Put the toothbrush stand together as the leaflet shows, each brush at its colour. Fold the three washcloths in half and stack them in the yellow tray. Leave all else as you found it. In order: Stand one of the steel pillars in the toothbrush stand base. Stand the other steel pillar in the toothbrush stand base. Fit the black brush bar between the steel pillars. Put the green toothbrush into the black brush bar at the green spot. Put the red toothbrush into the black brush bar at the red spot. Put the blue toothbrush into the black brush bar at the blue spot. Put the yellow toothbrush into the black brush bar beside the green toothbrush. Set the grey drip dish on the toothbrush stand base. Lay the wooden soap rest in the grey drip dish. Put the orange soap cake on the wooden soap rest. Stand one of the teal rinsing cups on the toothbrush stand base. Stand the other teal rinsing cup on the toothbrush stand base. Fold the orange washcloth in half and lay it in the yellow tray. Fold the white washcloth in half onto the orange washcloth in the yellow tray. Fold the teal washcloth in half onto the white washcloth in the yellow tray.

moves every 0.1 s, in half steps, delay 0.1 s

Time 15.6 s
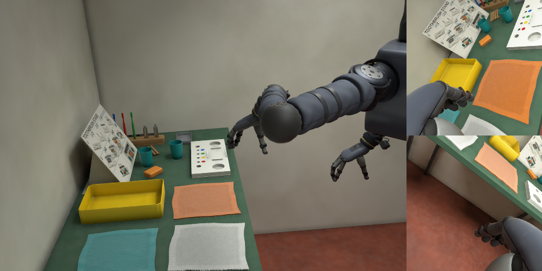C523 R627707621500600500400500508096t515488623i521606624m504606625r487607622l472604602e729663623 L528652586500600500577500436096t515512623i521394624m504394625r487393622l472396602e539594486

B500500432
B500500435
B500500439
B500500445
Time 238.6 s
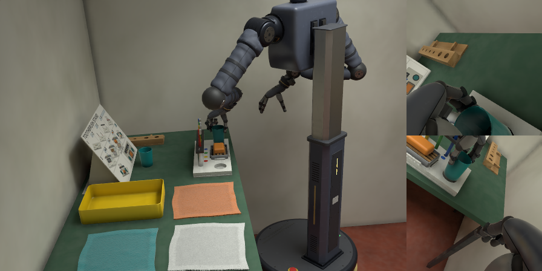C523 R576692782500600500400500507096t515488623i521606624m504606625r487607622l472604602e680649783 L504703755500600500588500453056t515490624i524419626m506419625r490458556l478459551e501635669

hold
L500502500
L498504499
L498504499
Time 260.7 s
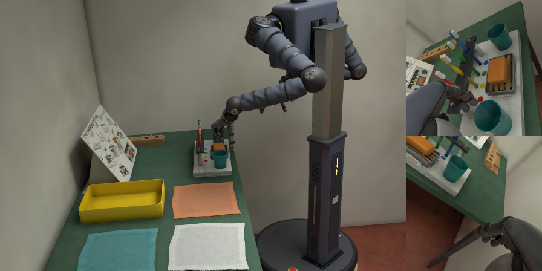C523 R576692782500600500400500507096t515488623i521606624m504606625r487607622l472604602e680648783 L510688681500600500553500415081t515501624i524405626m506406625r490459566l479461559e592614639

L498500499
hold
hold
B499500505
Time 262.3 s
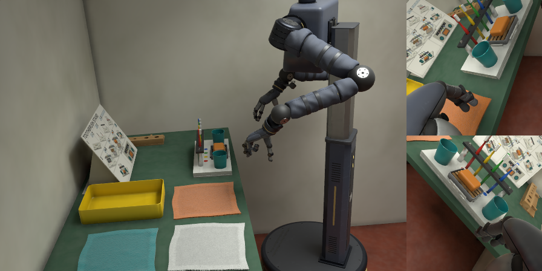C523 R567693758500600500405500468096t515488623i521606624m504606625r487607622l472604602e662649799 L545688639500600500581500442081t515501624i524405626m506406625r490459566l479461559e637614632

B480498581
B481498580
B481498579
B481498576
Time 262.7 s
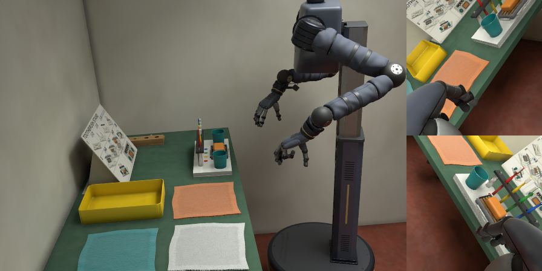C523 R566692741500600500416500446096t515488623i521606624m504606625r487607622l472604602e649649805 L575688621500600500594500465081t515501624i524405626m506406625r490459566l479461559e666614637

B482498573
B484499569
B485499563
B486499557
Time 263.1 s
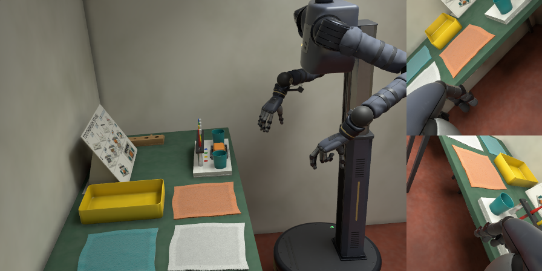C523 R570692726500600500432500427096t515488623i521606624m504606625r487607622l472604602e633649807 L608688611500600500599500489081t515501624i524405626m506406625r490459566l479461559e694614651

B488499551
B490499544
B491499536
R499500502 B493499527
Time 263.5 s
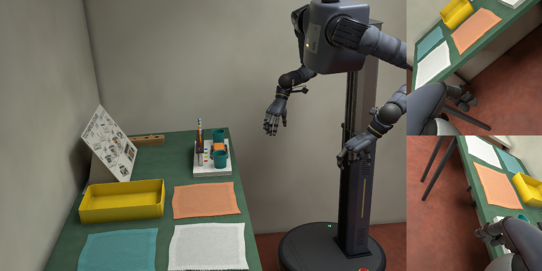C523 R574692717500600500444500417096t515488623i521606624m504606625r487607622l472604602e625649807 L629688609500600500600500504081t515501624i524405626m506406625r490459566l479461559e707614660

B496499517
R499500502 L496500499500502500500 B499499508
L496500499 B501499506
B502499511
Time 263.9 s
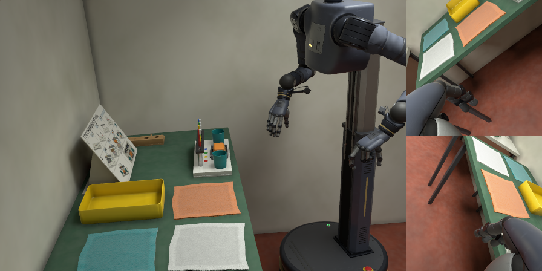C523 R576692715500600500447500415096t515488623i521606624m504606625r487607622l472604602e623648807 L634688609500600500600500507081t515501624i524405626m506406625r490459566l479461559e710614662

B504499522
B507500532
B509500541
R498500499 L500500500 B511500550
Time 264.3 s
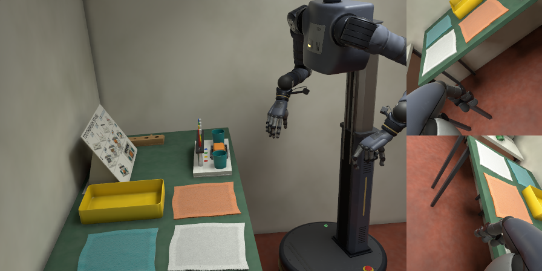C523 R574692710500600500453500412096t515488623i521606624m504606625r487607622l472604602e613648804 L640688609500600500599500514081t515501624i524405626m506406625r490459566l479461559e711614667

B513500558
B515500565
B516500571
L501500498 B517501577
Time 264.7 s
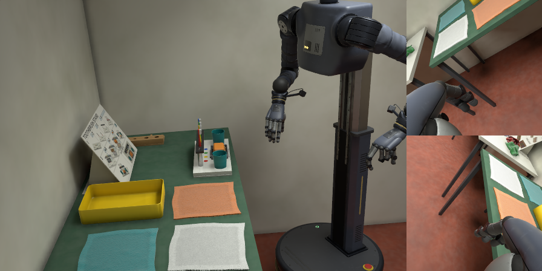C523 R570692699500600500466500406096t515488623i521606624m504606625r487607622l472604602e597648799 L650688608500600500596500528081t515501624i524405626m506406625r490459566l479461559e713614676

R501500498 B518501582
B518501585
L500500500 B518501586
L500500500500498500500 B519501586
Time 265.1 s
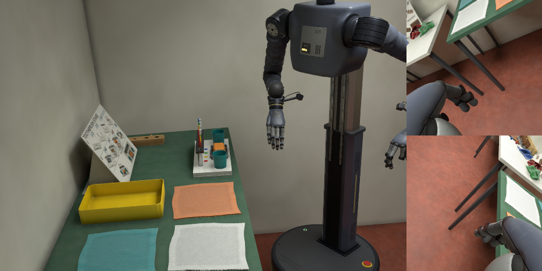C523 R569692681500600500489500401096t515488623i521606624m504606625r487607622l472604602e572649785 L667688611500600500587500549081t515501624i524405626m506406625r490459566l479461559e713614691

B519501585
L500500500 B518501583
B517501579
B516501574
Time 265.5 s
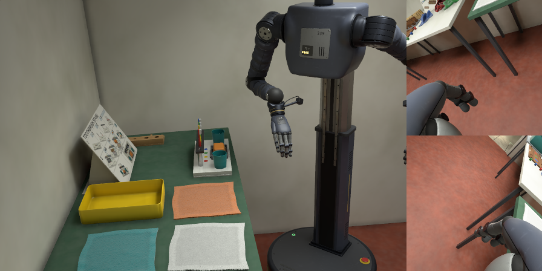C523 R572692660500600500515500401096t515488623i521606624m504606625r487607622l472604602e546649758 L686688619500600500570500571081t515501624i524405626m506406625r490459566l479461559e707614710

B515501568
R500500500 L500500500 B514501560
B512501552
L498500499 B510501543
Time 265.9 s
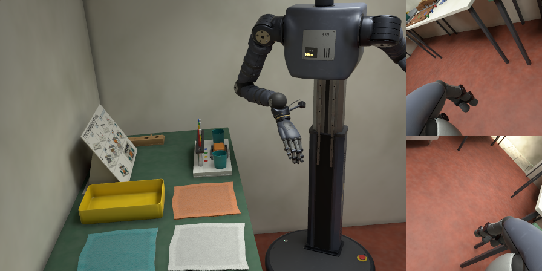C523 R577692648500600500532500405096t515488623i521606624m504606625r487607622l472604602e536649743 L696688627500600500557500582081t515501624i524405626m506406625r490459566l479461559e703614718

B508501533
L500500500500502500500 B505500522
B503500511
R499500502 L500500500 B503500501
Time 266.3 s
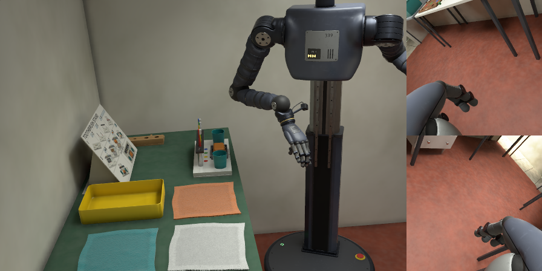C523 R581693640500600500542500409096t515488623i521606624m504606625r487607622l472604602e530649731 L702688632500600500549500587081t515501624i524405626m506406625r490459566l479461559e699614724

B508500490
B516500479
R497500498 L496500495 B526500468
B535499460
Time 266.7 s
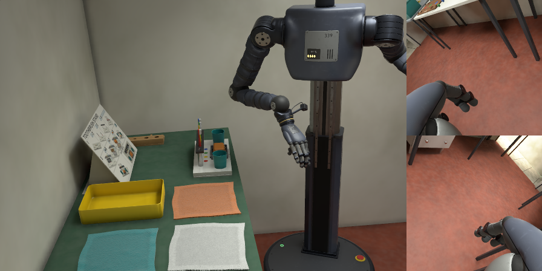C523 R578692638500600499538500408096t515488623i521606624m504606625r487607622l472604602e530648729 L698688625500600500552501585081t515501624i524405626m506406625r490459566l479461559e698614713

B544498451
B550498443
B556497436
B560497429
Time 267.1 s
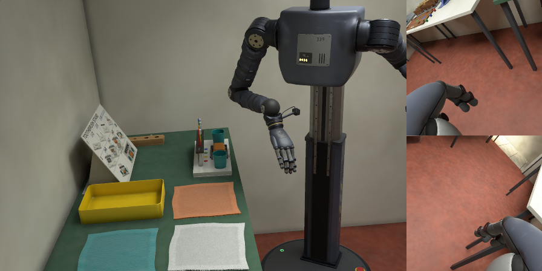C523 R564692628500600500526500403096t515488623i521606624m504606625r487607622l472604602e529648726 L681688598500600500563500578081t515501624i524405626m506406625r490459566l479461559e694614690

L497498498 B563496425
B565496422
B567495421
B566495422
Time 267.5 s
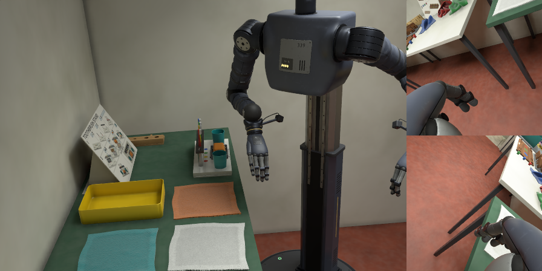C523 R538692617500600500503500400096t515488623i521606624m504606625r487607622l472604602e526648720 L646688562500600500579500561081t515501624i524405626m506406625r490459566l479461559e679614647

B564495425
B561496430
B556496436
B550497442
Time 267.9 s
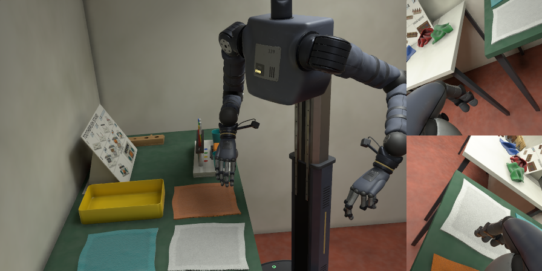C523 R506692611500600500478500402096t515488623i521606624m504606625r487607622l472604602e521648714 L596688531500600500592500539081t515501624i524405626m506406625r490459566l479461559e648614602

B543498450
L505500503 B535498459
B527499468
B518499480
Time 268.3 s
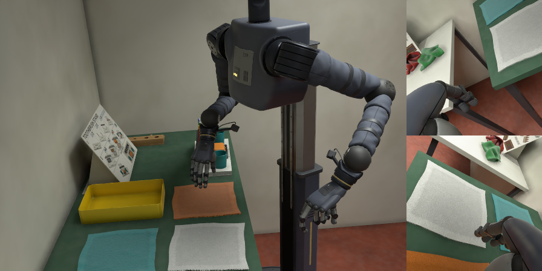C523 R490693612500600500465500406096t515488623i521606624m504606625r487607622l472604602e519648712 L568688520500600500596500527081t515501624i524405626m506406625r490459566l479461559e632614586

B509499490
L506500502
hold
R503500500
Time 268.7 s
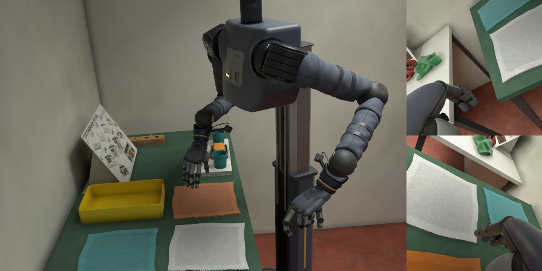C523 R485693612500600500462500408096t515488623i521606624m504606625r487607622l472604602e517648711 L560688517500600500597500523081t515501624i524405626m506406625r490459566l479461559e626614582

hold
hold
hold
hold
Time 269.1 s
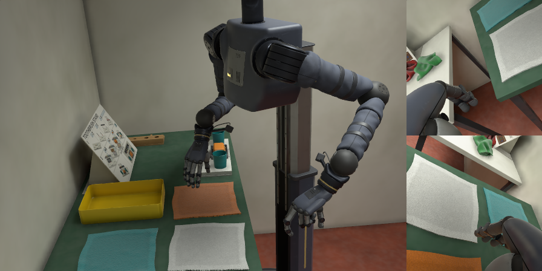C523 R485693612500600500461500408096t515488623i521606624m504606625r487607622l472604602e517648711 L560688518500600500597500523081t515501624i524405626m506406625r490459566l479461559e626614582

hold
B500500500
Rr500497501
Ri501500500m501500500r500476499l501488505
